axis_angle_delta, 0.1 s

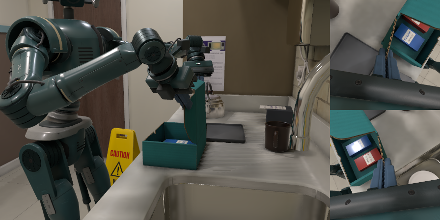R 528 -242 200, 25 67 -70, 95 -31 5, 2. L 514 80 184, 24 -45 -86, -91 -41 -4, 2. Base. Camera 685 -973 336, -28 94 -20, 96 28 0

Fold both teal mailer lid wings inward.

right position: -1.3 0.9 -0.1; rotation: 0.05 0.02 -1.00 19.8; gripper: 0.0
left position: -1.5 -1.2 0.0; rotation: -0.03 0.02 1.00 19.5; gripper: 0.0
base: 0.0 0.0 0.0
